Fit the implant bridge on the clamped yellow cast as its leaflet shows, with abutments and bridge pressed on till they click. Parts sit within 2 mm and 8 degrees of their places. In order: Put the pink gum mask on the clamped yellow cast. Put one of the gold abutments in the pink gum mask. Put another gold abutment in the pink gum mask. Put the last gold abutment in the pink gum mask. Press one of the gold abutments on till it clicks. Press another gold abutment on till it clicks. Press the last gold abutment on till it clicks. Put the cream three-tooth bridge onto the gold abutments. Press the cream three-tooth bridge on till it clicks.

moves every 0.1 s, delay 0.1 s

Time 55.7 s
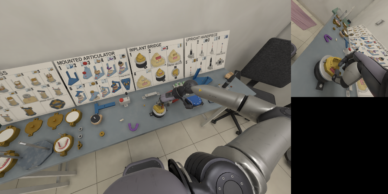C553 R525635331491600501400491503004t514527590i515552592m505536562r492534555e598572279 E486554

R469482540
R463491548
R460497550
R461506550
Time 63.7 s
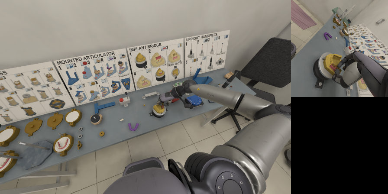C553 R526638333491600500400491503004t514527591i515549592m505537559r492534553e597572281 E486554

Rr500500502
Rm500500502r500500502
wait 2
R500497500
R500495500500500499500
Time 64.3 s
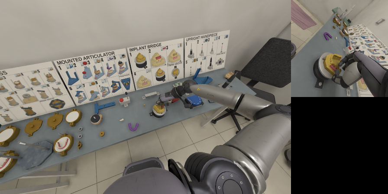C553 R526638333491600501400491503005t514527591i515553592m505537562r492534555e597572281 E486554

R499492500500500495500
R498491500500500491500
R497493500500500492500
R498496500
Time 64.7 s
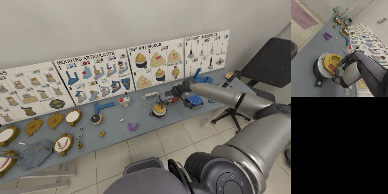C553 R526636334497600500400497503005t514527591i515553592m505537562r492534555e596571282 E486554

hold
R500499499500500499500
hold
hold
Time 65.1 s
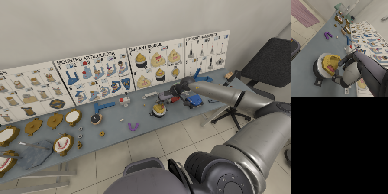C553 R526635334500600500400500504005t514527591i515553592m505537562r492534555e596571282 E486554

hold
Rt501505500i501495500
R499500499
Rt500504500i501494500
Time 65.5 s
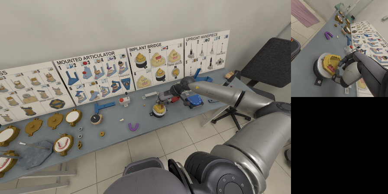C553 R526635334500600500400500504000t515530591i515549592m505537562r492534555e596571282 E486554

Rt500503500i501495500
Ri500495499
Rt500503500i500496499
Rt500504500
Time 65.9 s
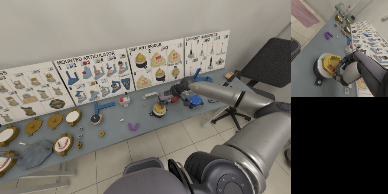C553 R526635333500600500400500504000t515533591i516544592m505537562r492534555e596571282 E486554

Rt500502500i500499500
Rt500502498i500497498m500500499r500500499
R500500499t500502498i501496498m500500498r500500498
R500502499m500500497r500500497
R500505499m500500497
R499507500r500500498
R499508500r500501498
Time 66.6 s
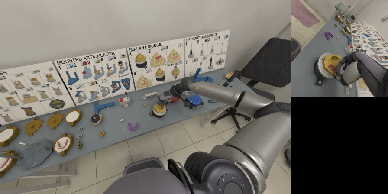C553 R526636333500600500400500504000t514534590i516542592m505537559r492534553e596571282 E486554

R499508500m500500499
R499510499t501504498i501496498
R500511499m500500501r500500501
Ri500497499
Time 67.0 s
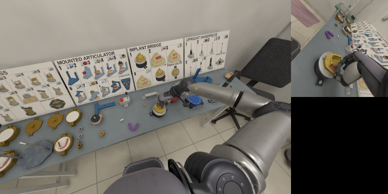C553 R526638334500600501400500504000t514533590i517542590m505537558r492535551e596571283 E486554

Rt501506498
Rt501507498i500496500
R501503500
R500495500t501508497i500495499m500500499
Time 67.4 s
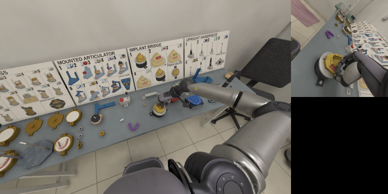C553 R526638334500600501400500504000t514532590i517541589m505537559r492535552e596571284 E486554

R500491497
R500491493t501509496i499494497r500500499
R499495491500500500500m500500499
R499501492t502509496i500493496
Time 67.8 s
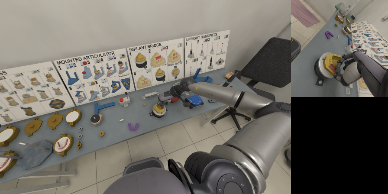C553 R526636333500600500400500504000t514534590i518541591m505537558r492535552e596571282 E486554

R499506496t502509495i500493495
R499508499t503510494i501492494m500500499r500500499
R499509500t503511494i502491494
R500510500i502490494
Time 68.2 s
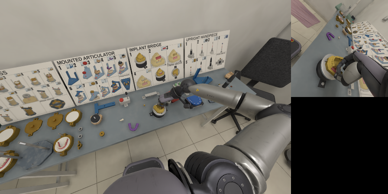C553 R526637331500600500400500504000t513534590i516542591m505537557r492535551e597571281 E486554

R500511500t503512494i502490493m500500499
Ri502489493
Rt503513493r500501499
Ri502488492
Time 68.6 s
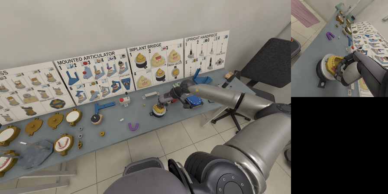C553 R526638332500600501400500504000t513534589i517542590m506537556r492535550e597571282 E486554

R500505500t504514493m500500499
R500496500t504515492r500500499
R500492498i503487491m500501499
R500492496t504516491i503486490
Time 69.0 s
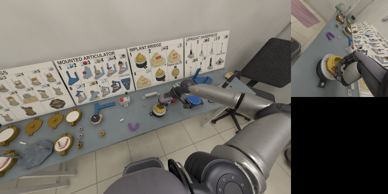C553 R526637331500600500400500503000t513535590i517542591m506537555r492535549e597571281 E486554

R499495495t504516490i503485489m500500499
R499501496t505516489i504485488m500500499r500500499
R499506498t505517488
R499508499r500501499
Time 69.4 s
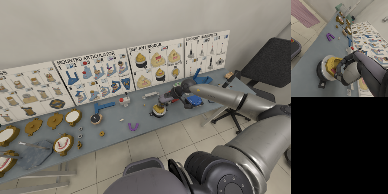C553 R526636330500600500400500504000t513535590i516542591m506537554r492535548e598571280 E486554

R499508500i504484487
R500510500t505518487m500500499
R500511500i504484487
Rt505518488
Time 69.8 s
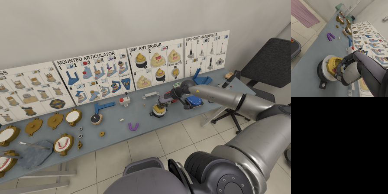C553 R526637330500600501400500504000t513535590i516542591m506537553r492536547e597572281 E486554

hold
hold
R501505500
R501497500
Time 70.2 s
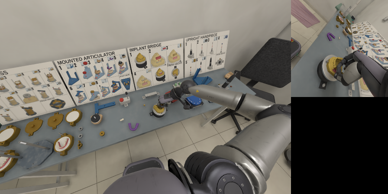C553 R526638331500600501400500504000t513535589i516542591m506537553r492536547e597572281 E486554

R500489507
R500482519
R498481523
R498487517
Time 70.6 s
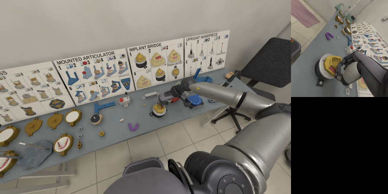C553 R526633334500600500400500504000t513535590i516542591m506537553r492536547e596570282 E486554

hold
hold
hold
Rt505516489i504485488m500501499r500500499
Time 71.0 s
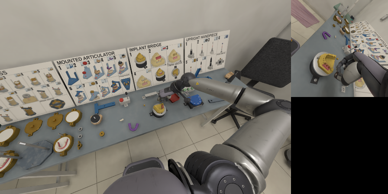C553 R526632336500600500400500504000t513535590i516542591m506538552r492536547e595569284 E486554

Rt504511492i503489492m500500498r500501498
Rt503506496i502494496m500501498
Rt502501499i501499499m500501498r500501498
Rt502500499i501500499m500500501r500499501
Rm500499504r500499503
Rm500499505r500499504
R499499499501499500500m500499504r500499503
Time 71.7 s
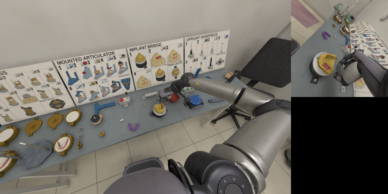C553 R526632336500600500400500504000t514534590i517543591m506538553r492536547e595569284 E486554

R499496499505495500500t501498500i500502500m500499503r500499503
R499491498511489499500t500492501i499508501m500500505r500499504
R497486496517483499500t500489501i498513501m500500506r500499505
R495483495522478498500r500499504
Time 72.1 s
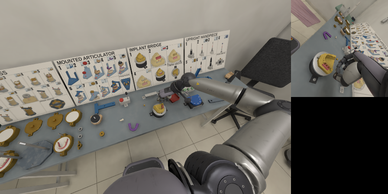C553 R526631336500600505400500499000t514531590i517546591m506537558r492535551e596569283 E486554

R491482494525474497500
R489483493526471496500t500499500i499501500
R485485492526469495500r500500501
R483488492526468493500
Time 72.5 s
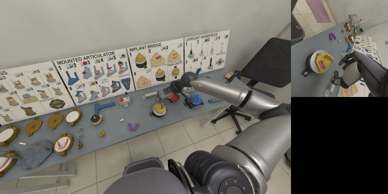C553 R523625335497594534406509468011t514523591i515556592m506537562r492534555e598569280 E486554

R482490492525467492500t501501500i500499500
R482492491524467491500
R481494491523466490500
R481496492522466490500
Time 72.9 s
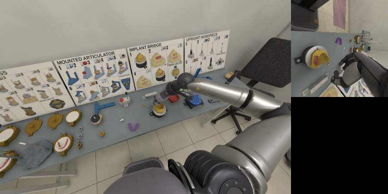C553 R517621334487581557425530441010t515524591i515555592m506537562r492534556e597568281 E486554

R481497492522466489500e494497510
R481498492521466489500
R481499492521466488500
R480499493520466488500
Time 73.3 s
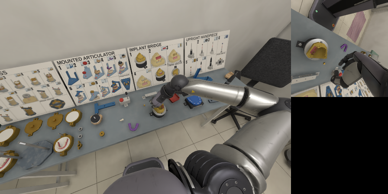C553 R512620332474569567453551428009t515524591i515555592m506537562r492534556e595567284 E486554

R480499493520465487500
R481500494520465487500
R481500494519465487500
R481500494519465487500
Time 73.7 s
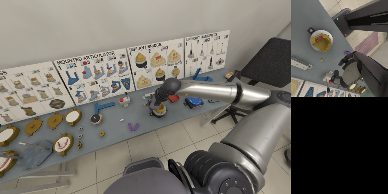C553 R504619329453557567495574433009t515524591i515555592m506537562r492534556e590563290 E486554

R481500494518465487500
R480500494518465487500
R480500495518465487500
R480500495518465487500
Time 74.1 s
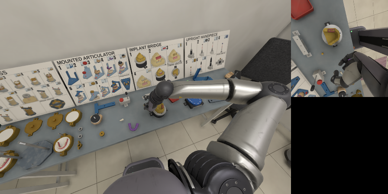C553 R497619327436553556531584455009t515524591i515555592m506537562r492534556e584560295 E486554

R480499495518465487500
R480499495518465487500e482494513
R479499495518464487500
R479499495518464487500
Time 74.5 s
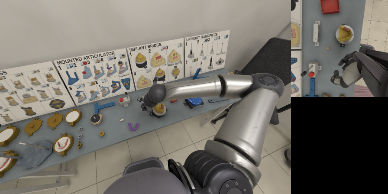C553 R491619325426553540553584486009t515524591i515555592m506537562r492534556e580557298 E486554

R479499495517464486500
R478500495517465486500
R478500495517465486500
R478502495517465485500
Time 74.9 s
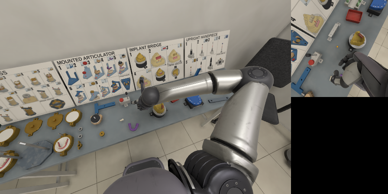C553 R484620323422559519562573527009t515524591i515555592m506537562r492534556e573554302 E486554

R478503495517465485500
R478504495517465485500
R478506495517465485500
R478508494516465484500
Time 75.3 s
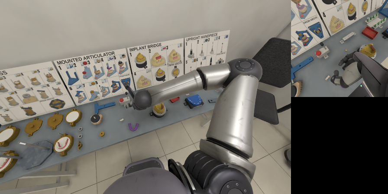C553 R477621321429570501555554564009t515524591i515555592m506537562r492534556e564550306 E486554

R479510494516465483500
R480512494515465483500e468493506
R482515495515466482500e468495506
R484517496515466482500e468496505
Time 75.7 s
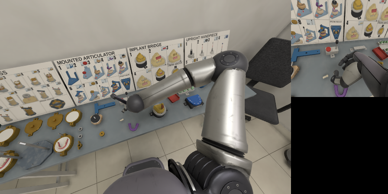C553 R471625319448585489527529592009t515524591i515555592m506537562r492534556e551546309 E486554

R486519496515466481500e467496504
R488520496515466481500
R490520496514466481500
R492520497514468481500
